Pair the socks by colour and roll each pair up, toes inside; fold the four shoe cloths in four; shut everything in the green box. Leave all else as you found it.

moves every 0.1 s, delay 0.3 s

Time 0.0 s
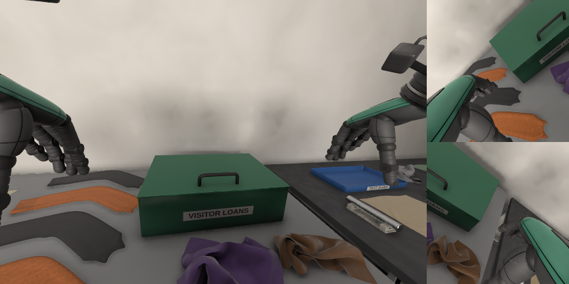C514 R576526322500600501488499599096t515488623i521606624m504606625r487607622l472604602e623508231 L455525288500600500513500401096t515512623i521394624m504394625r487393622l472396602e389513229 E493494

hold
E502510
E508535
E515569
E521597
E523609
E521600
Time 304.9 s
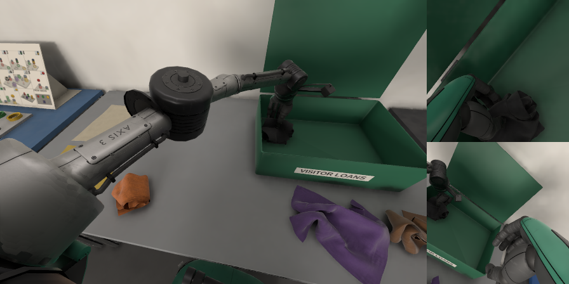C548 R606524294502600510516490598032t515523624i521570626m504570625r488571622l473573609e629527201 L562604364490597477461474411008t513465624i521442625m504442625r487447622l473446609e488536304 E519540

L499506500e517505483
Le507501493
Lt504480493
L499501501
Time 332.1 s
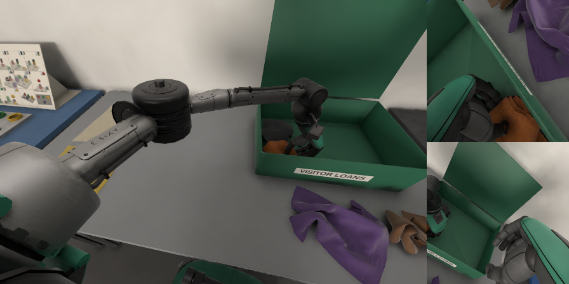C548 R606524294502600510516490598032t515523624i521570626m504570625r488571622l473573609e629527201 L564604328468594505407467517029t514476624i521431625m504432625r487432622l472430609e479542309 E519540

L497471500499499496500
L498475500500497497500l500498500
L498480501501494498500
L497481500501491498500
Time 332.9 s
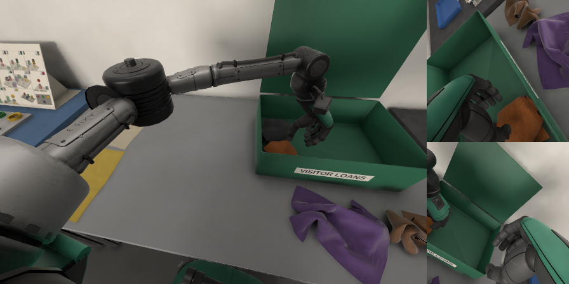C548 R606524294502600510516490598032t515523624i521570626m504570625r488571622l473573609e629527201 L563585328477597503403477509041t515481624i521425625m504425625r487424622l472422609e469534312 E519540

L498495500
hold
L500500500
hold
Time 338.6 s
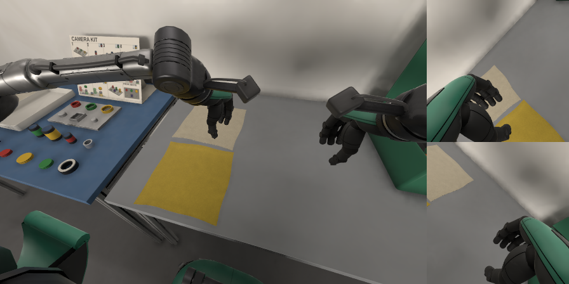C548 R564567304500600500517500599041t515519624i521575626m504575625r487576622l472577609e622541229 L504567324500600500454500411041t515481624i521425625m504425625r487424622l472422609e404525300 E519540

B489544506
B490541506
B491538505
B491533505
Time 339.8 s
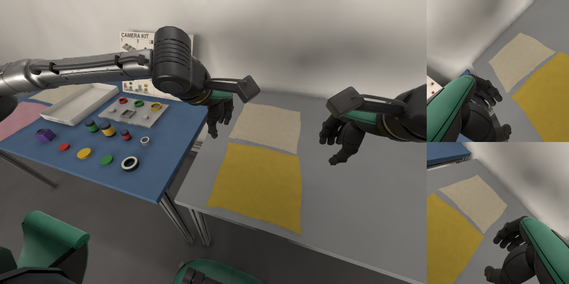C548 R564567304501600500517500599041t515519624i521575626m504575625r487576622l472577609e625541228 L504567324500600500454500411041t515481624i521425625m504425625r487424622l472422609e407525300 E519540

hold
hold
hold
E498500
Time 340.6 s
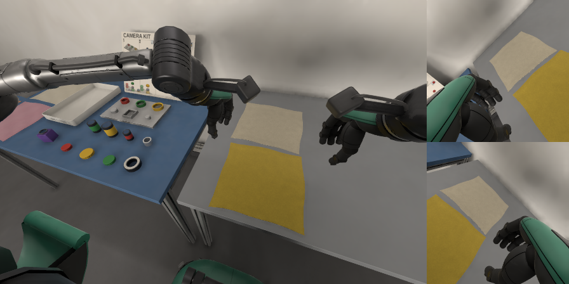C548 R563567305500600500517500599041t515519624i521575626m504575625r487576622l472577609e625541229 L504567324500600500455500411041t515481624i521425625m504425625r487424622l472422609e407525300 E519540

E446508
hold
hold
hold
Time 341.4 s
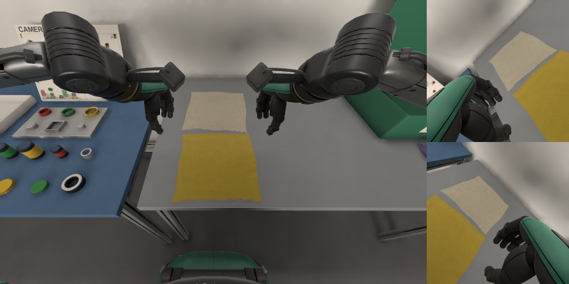C551 R535566320500600500485500599041t515519624i521575626m504575625r487576622l472577609e618540268 L473565320500600500485500401041t515481624i521425625m504425625r487424622l472422609e388524266 E500543

R498521500t500501500i500499500m500499500l500499500 L504521500t500496500r500502500
R498529501 L505530500500499500500t500499500
R498533501t500502500i500498500m500498500r500498500l500498500 L506533500501499500500t500495500i500502500m500501500r500502500l500502500
R497537501501501500500t500504500i500497500 L507537500501499500500t500500501i500501500
R497539501t500501500i500498500m500498500l500498500 L508540500501499500500t500496500i500502500r500502500e507513509
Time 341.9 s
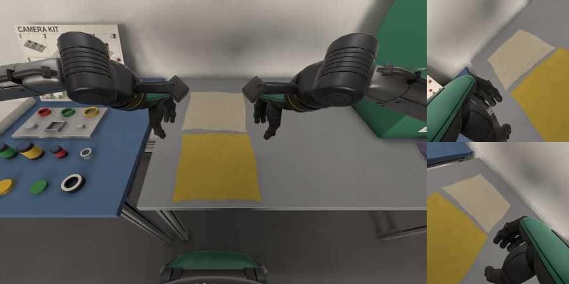C551 R535572320500600500485500599041t515519624i521575626m504575625r487575622l472577609e618542267 L474571320500600500485500401039t515480624i521426625m504426625r487425622l472423609e389525267 E500543

R496540501t500505499i500496499 L508541500501499500500t500501500m500502500r500501500l500501500
R496540501t500499500i500499500r500499500 L507540500501498500500t500495499i500502500m500501500r500501500l500501500
R497538501t500500501l500499500e498511497 L507539500t500501500m500501500l500501500
R497536501501501501500t500498501r500498500 L506535500t500497500r500501500l500501500
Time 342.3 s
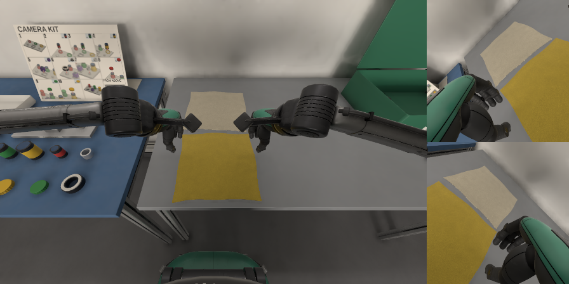C551 R533590321500600501486499599035t515522624i521571625m504572625r488573622l472575609e617549265 L477590320500600501487501401035t515477624i521428625m504427625r487427622l472425609e392533271 E500543

R497530500t500501500m500499500 L505530500501499500500t500492499i500504500m500502500
R498524500t500501500 L504525499t500499500i500500501m500500501
R500514500 L503514499t500504500i500499500m500501500
L501504500
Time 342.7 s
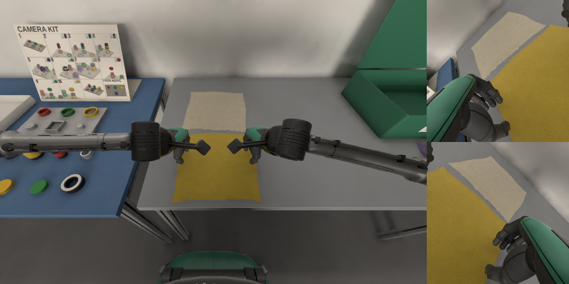C551 R532604322500600502486498599035t515522625i521571626m504572625r488572622l472574609e616553264 L480604321500600501489501401032t515475624i521429625m504428625r488428622l472426609e395538273 E500543

Lm500501500
hold
hold
hold
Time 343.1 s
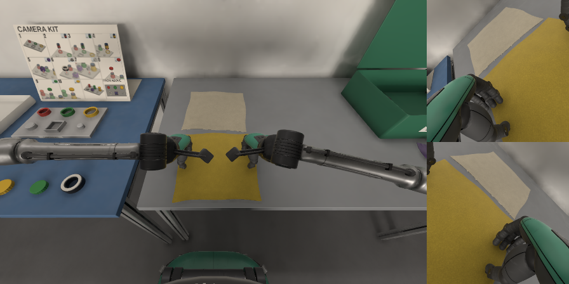C551 R532609322500600502486498599033t515523625i521571626m504571625r488571622l472574609e615556263 L481609321500600502490502401033t515477624i521429625m504429625r488428622l472426609e396542275 E500543

R500502500 L500502500
R500505500 L500505500
R499507500 L500507500e502500502
R499507500 L500507500
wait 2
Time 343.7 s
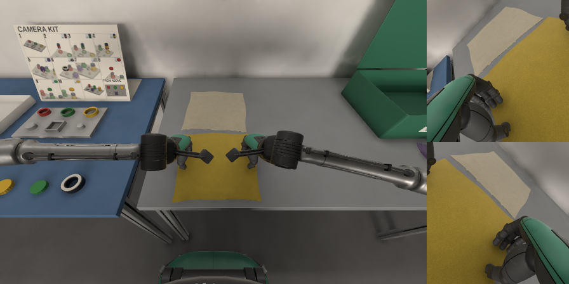C551 R532610322500600502486498599033t515523625i521571626m504571625r488571622l472574609e615557263 L481610321500600502490502401034t515478624i521429625m504429625r488428622l472426609e397543275 E500543

Lt500497500i500501500m500501500r500505500l500505500
Lt501492499i500504499m500503499r500506500l500506500
Rt500501500i500499500r500498500l500497500 Lt501487498i500506499m500504499
R501501500501500500500i500498500m500498500r500499500l500498500 L500502500501500500500t502483496i500509499m500505499r500503500l500503500
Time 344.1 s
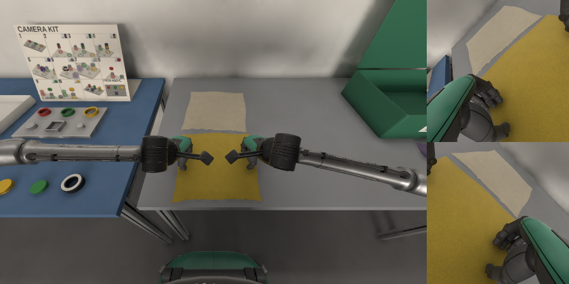C551 R532612322500600502486498599033t515523625i521571626m504571625r488571622l472574609e615557263 L481611321500600502490502401034t515478624i521429625m504429625r488428622l472426609e397542275 E500543

Rt500503500i500496500m500497500r500497500l500498500 L500501499503500500500t501486496i500507499m500505499r500502500l500502500
R500502500t500506499m500499500r500495500l500495500 Lt501490497i500506499m500505499r500503500l500503500
Rt501514497i500493498m500497499r500494500l500494500 Lt500498501r500504500l500504500
Rt500501500i500499500m500499500r500500499l500499500 Lt499504502i500500501m500502500r500504500l500504500
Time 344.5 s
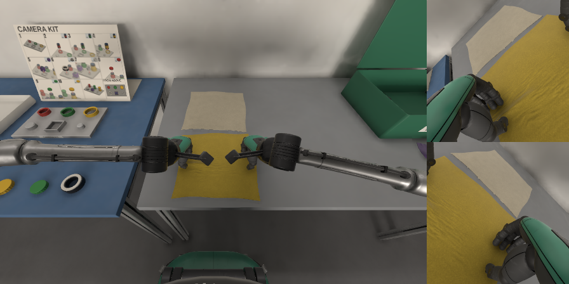C551 R532612322500600503486497599032t515523625i521570626m504570625r488570622l472572609e615557263 L481612321500600503490503401013t516463621i521436624m504434624r488434622l472432609e397543275 E500543

R500501500t500503499i500497499m500498499r500497500l500496500 Lt499507503m500501501r500504500l501504500
Rt500505498i500496499m500497499r500496500l500496500 Lt499506502i500498501
Rt501509497i500493498m500496499 Lt499505502r500502500l500502500
Rt501513496i500493498m500496499 Lt500505502i500498501m500499501r500499500l500499500
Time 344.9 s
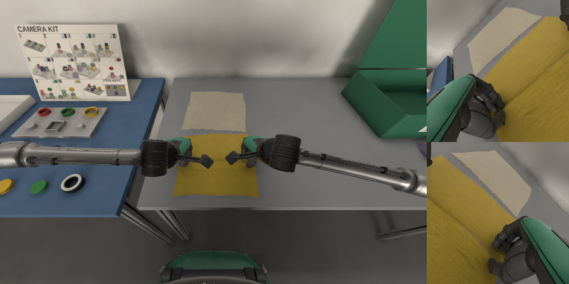C551 R532612322500600503486497599019t516532623i521564625m504568625r488565622l472567609e615557263 L481612321500600505490505401005t516459621i521440623m504438624r488438622l472436609e397543275 E500543

Rt501510497i500494499m500496499l500499500 Lt500505502i500498501r500497500l500497500
Rt500507498r500499500l500499500 Lt500506502r500496500l500496500
Rt500505499i500496499m500497500r500498500l500498500 Lt500503501i500501500m500501500r500499500l500499500
Rr500497500l500497500 Lt500497499i500503499r500504500l500504500
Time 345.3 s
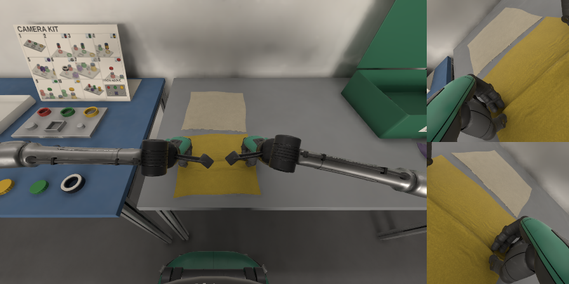C551 R532612322500600503486497599007t516539621i521559623m504564624r488561622l472564609e615557263 L481611321500600505490505401010t515464623i521438625m504438625r488441622l472439609e397543275 E500543

Rt500505499i499495499m500497500l500497500 Lt501489497i500507498m500504499l500505500
Rt500506499i499494499r500498500l500497500 Lt501484494i500508497m500504498
Rt500506498m500498500r500498500 Lm500504498r500502500
Rt501507498i500492498m500497500r500497500l500497500 Lt501491497i499505499m500503499l500501500
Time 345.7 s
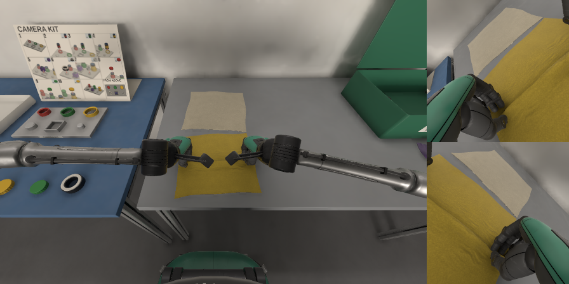C551 R532612322500600503486497599000t517544620i521557623m504561623r488559622l472562609e615557263 L481611321500600505490505401011t515465623i521439625m504438625r488439622l472437609e397543275 E500543

Rt501508497 Ll500501500
Ri500491497r500498500l500498500 Lm500502500r500501500
Rt500509497m500498500r500498500l500498500 Lt501495498i500506498m500502500r500502500l500502500
Ri499491497r500498500 Lm500502500l500502500
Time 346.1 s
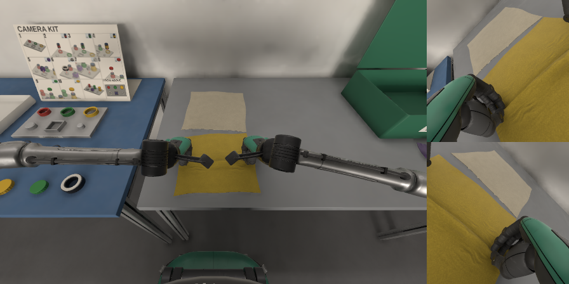C551 R532612322500600503486497599000t516544621i521557624m504557623r488556622l473558609e615557263 L481612321500600505490505401000t516452619i521443624m504443623r488443622l472441609e397543275 E500543

Ri499490497m500498499 Lt502494498i500507498m500502500r500502500l500502500
Rt500510496m500497499r500498500l500499500
Ri500489496l500498500 Lr500501500l500501500
Lt502493497i499508497m500502499r500502500l500502500
Rr500499500
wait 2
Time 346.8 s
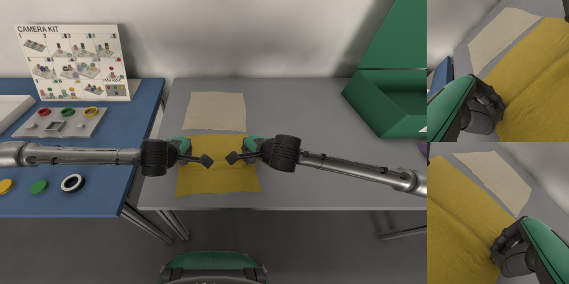C551 R532612322500600503486497599000t516545621i521556625m504555624r488552622l473554609e615557263 L481612321500600505490505401000t515452620i521444624m504445624r488446622l472444609e397543275 E500543

Rt500509497i499490497
Rt500502499i499494498m500500501r500503500l500503500
Rt499492502i499502500m500504501r500508500l500506500
Rt499489503i500504500m500505501r500508500l500506500
Rt499488503r500506500l500506500
Rt499491502i500504501
Rt499489501i500505500m500503500r500504500l500505500
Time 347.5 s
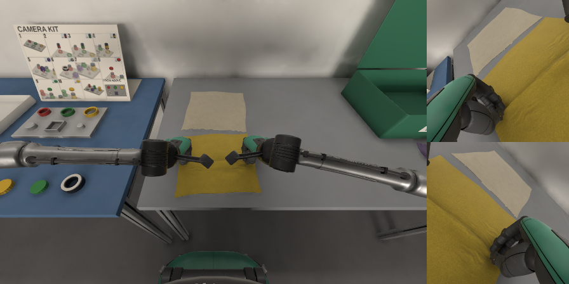C551 R532612322499600503486497599000t516543622i521556625m504556624r488555622l473556609e615557263 L481612321500600505490505401000t515452620i520444624m504445624r488447622l472445609e397543275 E500543

Rt499490501i500503500
Rt499491501
hold
Rt500492500i500503500m500503500r500503500l500503500
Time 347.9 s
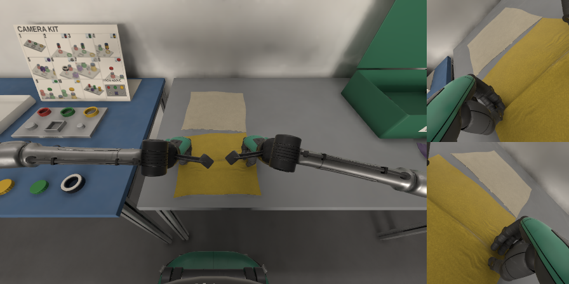C551 R532612322500600503486497599012t515533624i521561626m504560625r488561622l473563609e615557263 L481612321500600505490505401000t515452620i520444624m504445624r488447622l472445609e397543275 E500543

hold
Ri500502500
Rt500497501
Rt500495501i500503500m500504501r500503500l500503500
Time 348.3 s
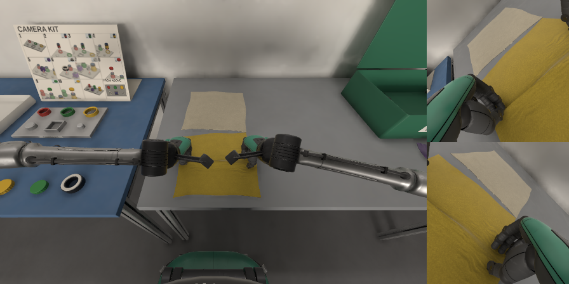C551 R532612322500600503486497599023t515526624i521564625m504564625r488565622l473566609e615557263 L481612321500600505490505401000t515452620i520444624m504445624r488447622l472445609e397543275 E500543

hold
Rt500493500i500505500m500505500r500505500l500505500
hold
hold
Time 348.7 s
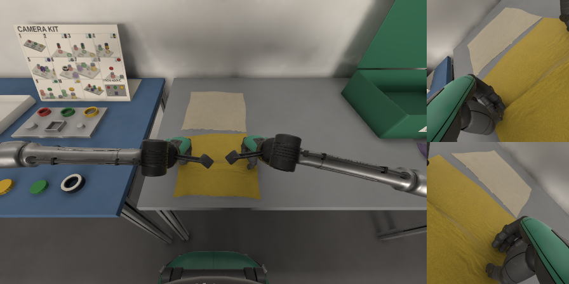C551 R532612322500600503486497599028t515524624i521567625m504567625r488567622l473569609e615557263 L481612321500600505490505401000t515451620i520444624m504445624r488447622l472445609e397543275 E500543

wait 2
Rt500499500i500499500r500498500l499499500
Rt501507499i500496499m500498499r500494500l499494500
Rt501514498i500493499m500497499
Rt501519496i499492498m500496499l500496500
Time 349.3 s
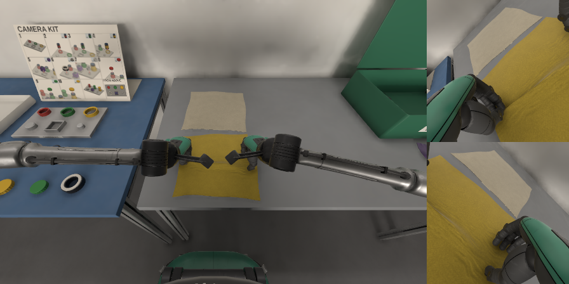C551 R532612322500600503486497599036t515520624i521571625m504571625r487572622l473573609e615557263 L481612321500600505490505401000t515451620i520444624m504445624r488447622l472445609e397543275 E500543

Rt501513498m500497500r500498500l500498500
Rt500503500i500497500m500497500r500497500l500497500
Rt500496502i500500501r500496500l500496500
Rt499495502r500496500l500496500
